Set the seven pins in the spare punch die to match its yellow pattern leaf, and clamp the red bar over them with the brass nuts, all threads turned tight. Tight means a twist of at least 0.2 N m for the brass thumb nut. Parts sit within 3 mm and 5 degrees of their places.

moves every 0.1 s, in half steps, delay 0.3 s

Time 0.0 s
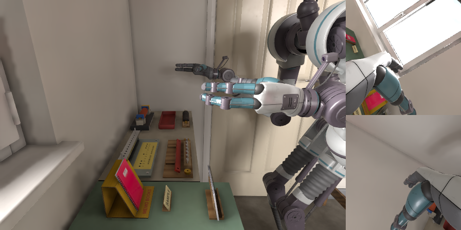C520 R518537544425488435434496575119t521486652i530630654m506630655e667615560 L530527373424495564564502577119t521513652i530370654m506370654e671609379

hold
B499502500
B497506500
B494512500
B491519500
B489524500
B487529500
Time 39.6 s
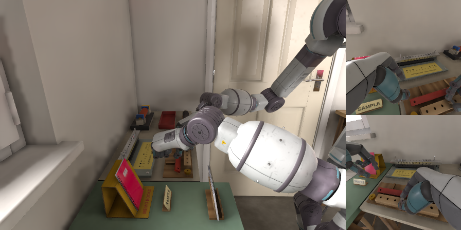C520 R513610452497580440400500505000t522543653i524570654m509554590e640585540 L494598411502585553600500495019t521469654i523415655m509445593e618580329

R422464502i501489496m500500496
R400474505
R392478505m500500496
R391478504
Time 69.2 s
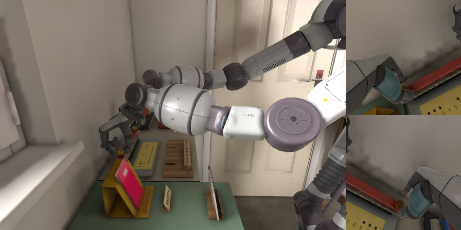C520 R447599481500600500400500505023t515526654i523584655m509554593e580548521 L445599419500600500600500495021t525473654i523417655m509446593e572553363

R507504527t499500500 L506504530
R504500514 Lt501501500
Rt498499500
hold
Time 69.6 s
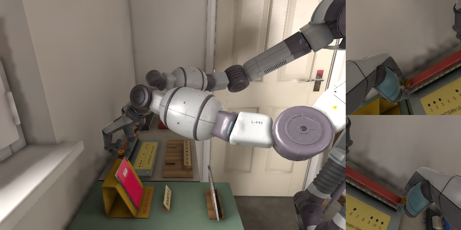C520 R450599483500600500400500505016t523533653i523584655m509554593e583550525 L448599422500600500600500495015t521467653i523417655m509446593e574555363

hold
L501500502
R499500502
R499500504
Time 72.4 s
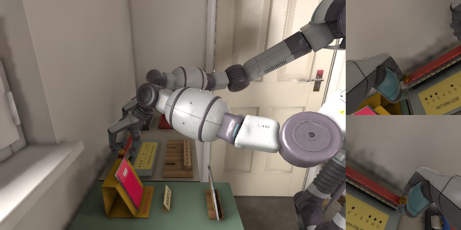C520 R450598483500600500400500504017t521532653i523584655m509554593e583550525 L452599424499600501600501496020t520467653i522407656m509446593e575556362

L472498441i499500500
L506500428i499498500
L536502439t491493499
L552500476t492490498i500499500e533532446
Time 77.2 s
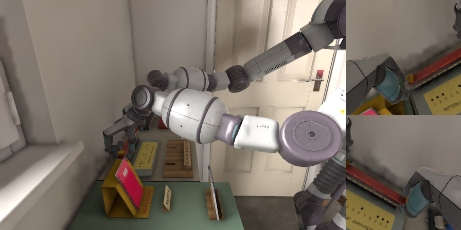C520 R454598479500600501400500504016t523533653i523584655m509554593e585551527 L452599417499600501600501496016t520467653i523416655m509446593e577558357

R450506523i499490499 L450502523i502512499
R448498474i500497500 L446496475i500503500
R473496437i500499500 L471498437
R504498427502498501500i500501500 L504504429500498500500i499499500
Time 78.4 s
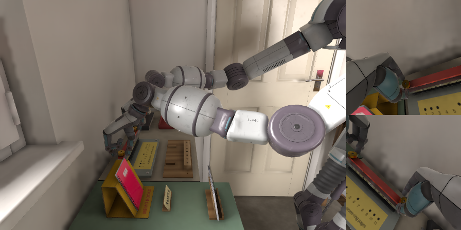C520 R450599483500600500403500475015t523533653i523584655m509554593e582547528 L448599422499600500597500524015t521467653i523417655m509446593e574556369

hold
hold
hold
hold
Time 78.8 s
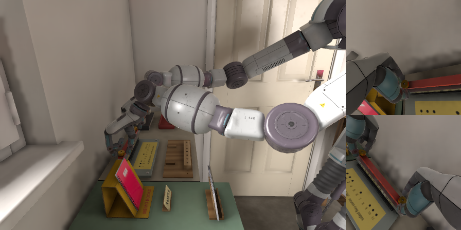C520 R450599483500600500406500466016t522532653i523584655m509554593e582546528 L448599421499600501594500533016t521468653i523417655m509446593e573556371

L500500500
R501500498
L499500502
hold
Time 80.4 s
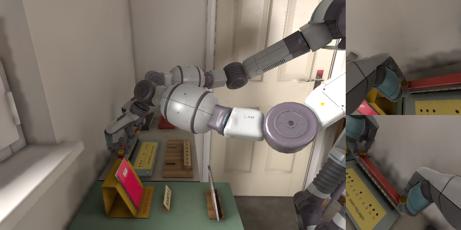C520 R450599483500600500405500468008t521538653i524577654m509554590e582547528 L449599422500600500595500531005t522460652i523422654m509447590e573555370

R501498502500526500500m500500496 L500498500500526500500m500500496
R501498502500528500500m500500496 L500498500500528500500i504524491m500500496
R501500502500530500500t505523493i502480493m500500496 L500498500502530499500
R501498502500526500500t505516496i501486496m500500496 L500498500502526499500m500500496
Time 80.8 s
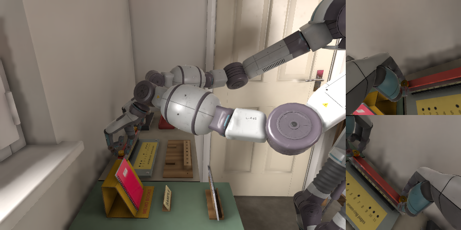C520 R450599483500600500402500481007t520538653i525577654m509554585e583547528 L448599422500600500598500518005t522460652i523422654m509446585e573555367

R501500504502516499500t504512497i500490497 L500498500500516500500
Rm500501498
R501500504t504515496i501487496m500502498 Lm500498499
Rt504517495i502485495
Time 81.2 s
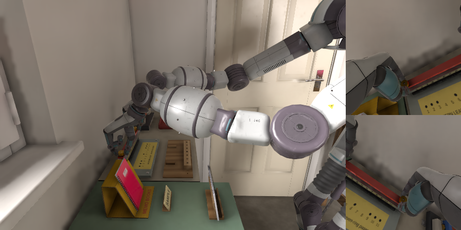C520 R450599483500600499400500499007t520538653i525577654m509554580e583549527 L448599422500600500600500500005t523460652i523422654m509446580e573555363

R501500502500502500500t503519495i502484495 L501498502502504499500
R502500501500516500500t503520494i502482494 L501498502502516499500
R502500501500530500500t503521494 L501498502501530502500
R502500501500536500500t504522493i503480493 L499498502501536502500
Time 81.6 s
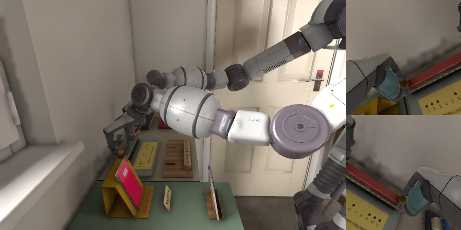C520 R450599483500600500400500500008t522538653i524577654m509556578e583549527 L448599422500600500600500499006t523460652i523422654m509445579e574554363

R502500501502534499500t505523492i504479492 L499498502500534500500
R502500501502522499500t506525491i504477491 L501498502500522500500
hold
Rt507524492 L501498502502502499500
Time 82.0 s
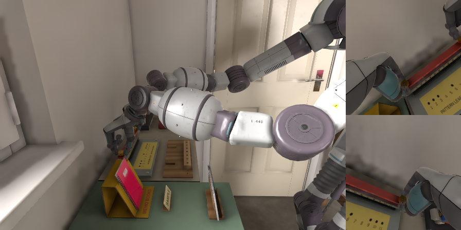C520 R450599483500600499403500524007t519539653i524577654m509556578e583551523 L448599422500600500597500476006t523460652i523422654m509444579e573553360

hold
hold
R502500501500512500500 L501498502500516500500
R502500501499524498500 L499498502500530500500
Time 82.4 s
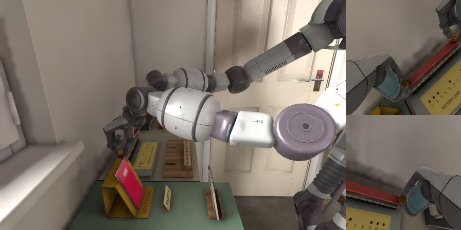C520 R450599483499600500404499527007t519540653i524577654m509556578e583551522 L448599422500600500596500472006t523460652i523422654m509444579e573553359

R502500501499528498500t508524492i503477492 L499498502500534500500
R503500503502526499500 L499498502500532500500t499477492m500500499
R503500503502518499500 L501498502500522500500
L501498504
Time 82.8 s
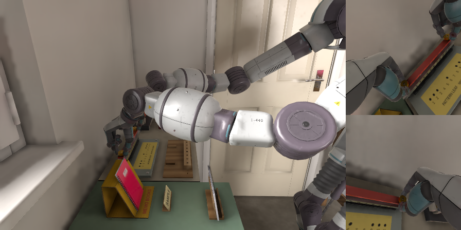C520 R450599483500600499408500540007t518540652i524577654m509556578e582551519 L448599422500600500590500456007t523461652i523422654m509444579e572551358

Rt509524492
hold
L501498502500502500500
R502500501499508498500e496494499 L501498502500512500500
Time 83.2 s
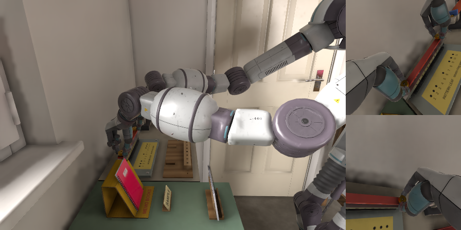C520 R450599483499600500411499546007t519540653i524577654m509556578e581552517 L448599422500600500585500448007t523461652i523422654m509444578e571550358

R504500501499516498500 L499498504500522500500
R504502501500520500500 L499498504500528500500
R504502501500520500500 L501498502500526500500
R504502501499514498500t510524492 L501498502500516500500
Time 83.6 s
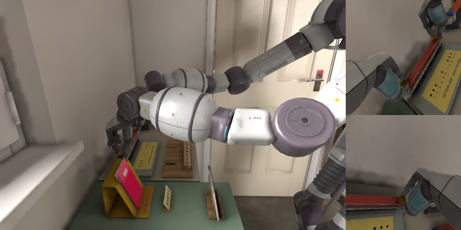C520 R451599483500600500414500551007t520540653i524578654m509556578e580551516 L448599422500600500581500441007t523461653i524423654m509444578e570549358

hold
Lt497476492
hold
Lt497482494i503518494
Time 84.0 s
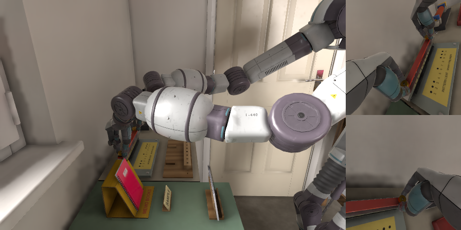C520 R451599483499600499419500559007t520540653i524578654m509556578e580551514 L448599422499600500573500432007t524461653i524423654m509444578e569547359

R504500501502508499500 Lt499494498i501506498
R504500501502514499500 L501500502t501500500i500499500
R504502501499512498500 Lt500501500
Li500499500
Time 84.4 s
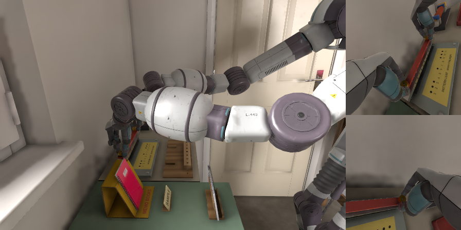C520 R451599484499600500420499560007t521539653i524578654m509556578e579551514 L448599422500600500573500432008t524462653i524422654m509444578e569547359

Lt500500499i500499500
Lt500502500i500497500
Lt500503500i500496500
Lt500503500
L499496498t499503500i499499500m500501502
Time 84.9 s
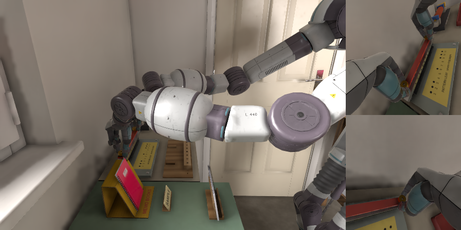C520 R451599484499600500423500564007t521540653i524578654m509556578e579551512 L448599422500600500573500432012t524464653i523420654m509444578e569547359

L501496498i499499500m500501507
Lt498502500i499499500m500502509
R499500496 Li499498501m500501509
L498500499i500499501m500500503
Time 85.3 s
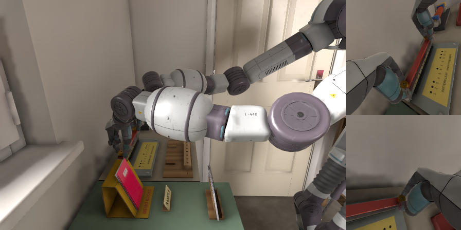C520 R451599484500600500424500565007t523540653i524577654m509556578e579551512 L448599422500600500573500432016t523468653i523417654m509445581e569547359

Rt503523492 Li500499500m500500503
R496500493500504500500 Lm500500503
R496500493500512500500 Lm500500503
R496500493500512500500 Lm500500503
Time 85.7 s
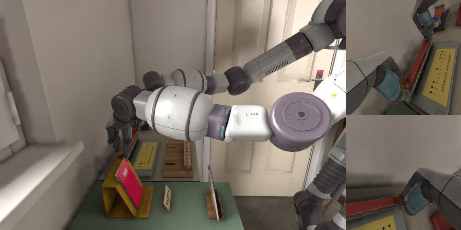C520 R452599485500600500424500565006t525540653i524577654m509556578e579551512 L448599422499600500573500432018t522469653i523415655m509446588e569547359

R496500493500506500500 Lm500499502
hold
hold
R500500500500500500500
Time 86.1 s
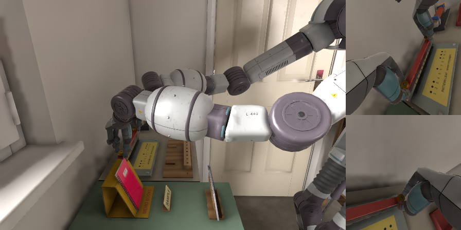C520 R452599484500600500429500571006t524540653i524577654m509556578e578550510 L448599422499600500573500432018t522469653i523415654m509447592e569547359

hold
Rt503523492
hold
R500500500500500500500
hold
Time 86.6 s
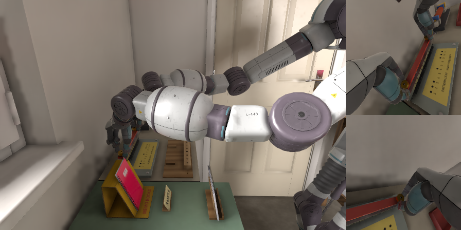C520 R452599485500600501430499571005t525540653i524576654m509556578e578551510 L448599422500600500573500432018t522469653i523415654m509446592e569547359

hold
Rt502522492
hold
R500500500
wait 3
R497500495500498500500t501513496i502486495
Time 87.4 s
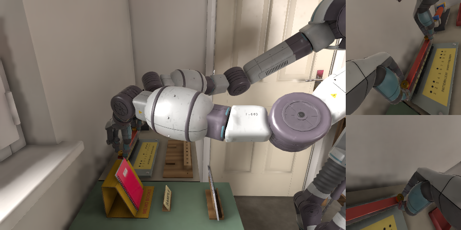C520 R452599485500600501430499571004t523541652i524575654m509556578e579551511 L448599422500600500573500432018t522469653i523415654m509446592e569547359

R494500491498496501500t500502499i500498499
R494500491498498499500t500499500i500501500
hold
Rt501500500i500500499
Rt501500500i500500499
Rt502497500i500502500
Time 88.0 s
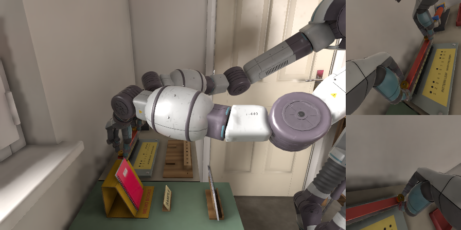C520 R452599484500600500429500570008t522539653i523578654m509556578e578550510 L448599422499600500573500432018t522469653i523415654m509446592e569547359

Rt501492500i499506500m500499506
Rt500491500i499507501m500499507
R499500498500496500500t499494501i499506501m500500507 L500500500500494500500
R498500501500482500500t499498501i500501501m500500508 L500500500502480499500
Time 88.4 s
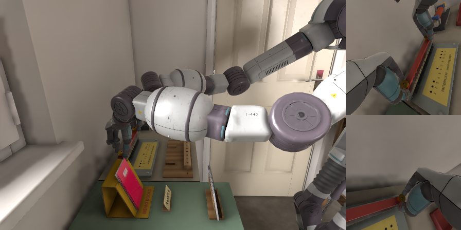C520 R451599484500600500429500570012t523536653i523582654m509556579e578550510 L448599422500600500573500432018t522469653i523415654m509446592e569547359

R499500502501468502500i500499500m500500504 L502500499502468499500
R499500502499462502500t499501500m500500503 L502500499500464500500
R501500502498462501500m500500503 L501498502498464501500
R498500501500464500500 L501498502500464500500
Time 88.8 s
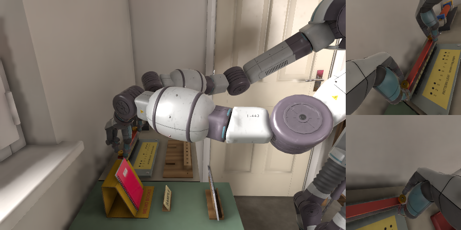C520 R451599484500600501420500560020t522530654i522586655m509555589e579551513 L448599422500600501582500442018t522469653i523415654m509446593e570549358

R498500501500464500500 L502502499500466500500
R498500499498462501500m500500502 L501504498500466500500
R498498501498462501500 L500498500500464500500
R498498501498464501500e506490531 L502500501498464501500
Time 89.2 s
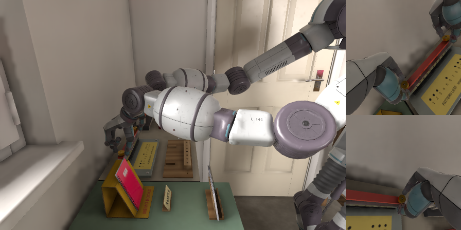C520 R451599484500600501407500536019t521530653i522586655m509555592e582552519 L448599422500600501594500466018t522469653i523415654m509446593e573552358

R498500501498464501500 L502500501498464501500
R499500502498462501500 L502502501498464501500
R499500498498462501500 L501500502500466500500e497500521
R498498501498464501500 L500500500500466500500
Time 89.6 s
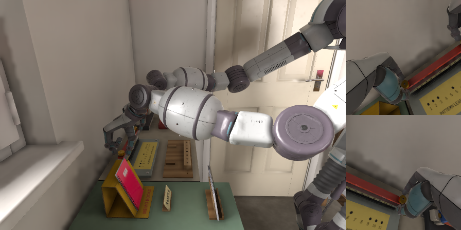C520 R450599484500600501400500509019t521531653i522586655m509555593e583550525 L448599422500600501600500493018t522469653i523415654m509446593e574555362

R498498501498464501500 L500498500498464501500
R499500498498464501500 L502504501498464499500
R499500498498470501500 L501502502498470499500
R498498501498484501500 L501500502500484500500
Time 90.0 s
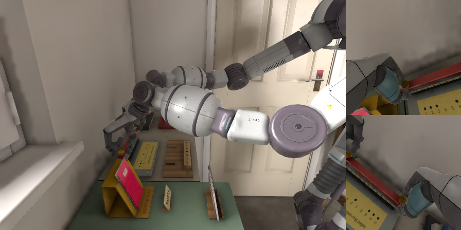C520 R450599483500600500402500481019t521531653i522586655m509555593e583547528 L449598421499600501598501520018t522469653i523415654m509446593e574555367

hold
hold
R501500498500500500500
hold
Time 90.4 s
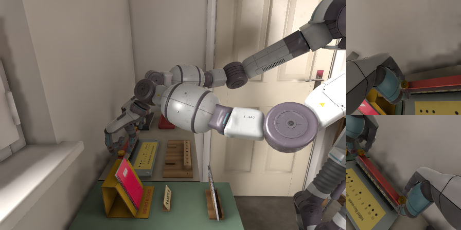C520 R450599483500600499406499467019t521531653i522586655m509555593e582546529 L449599422499600501594500533018t522469653i523415654m509446593e573555371

hold
R500502500 L499502502
R499502498
hold
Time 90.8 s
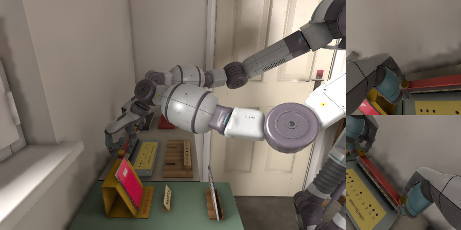C520 R450599483500600499406499467019t521531653i522586655m509555593e582546529 L449599422499600501594500533018t522469653i523415654m509446593e573555371

hold
hold
L500502500t499499500i500501500
L500502500500502500500t499495500i500505500
L501502502t500492500i501508500
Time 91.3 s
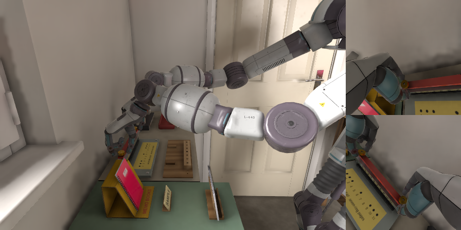C520 R450599483500600499406499467019t521531653i522586655m509555593e582546528 L449599422499600501594500533018t522469653i523415654m509446593e573555371

L500500500500502500500t500490501i501511501
L500500500t500500501i500502500
L500500500500502500500t501498499i501505498m500500499
Lt501487495i502514494m500500496
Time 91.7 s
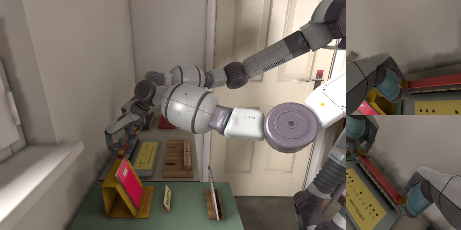C520 R450599483500600499406499467019t521531653i522586655m509555593e582546528 L449599422499600500595500532009t522462653i523420655m509446593e573555371

L500500500500504500500t502478491i504523491
L501498502500514500500t502479493i504523492m500500496
L501498502500522500500t502477493i504524492m500500496
L500498500500526500500m500500496
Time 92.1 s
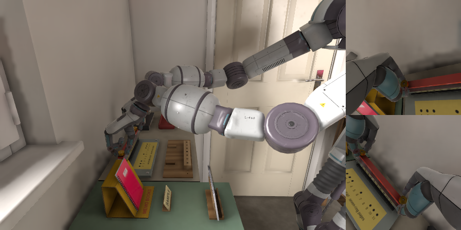C520 R450599483500600499406500467019t521531653i522586655m509555593e582546528 L448600422500600500595500530006t522461652i523422654m509446589e573555370

L500498500500528500500m500500496
L501498502500530500500t500478492i504524491m500500496
L499498502502526499500
L498498501502516499500m500500496
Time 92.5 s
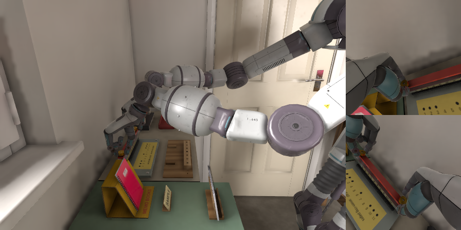C520 R450599483500600499406499467019t521531653i522586655m509555593e582546528 L448599422500600500599500512006t524460653i523422654m509446585e574555366

hold
L501498502
Lt497478492m500499498
L501498502500504500500
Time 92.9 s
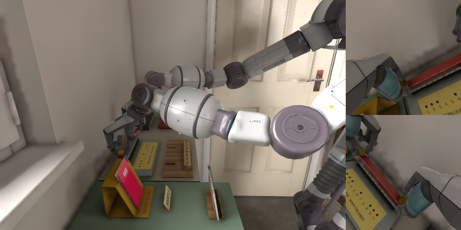C520 R450599483500600499406499467019t521531653i522586655m509555593e582546529 L448599422500600500600500500006t525461653i523422654m509445580e574555364

L501498502500516500500
L499498502500526500500
L499498502500520500500
L500498500
L500498500502504499500
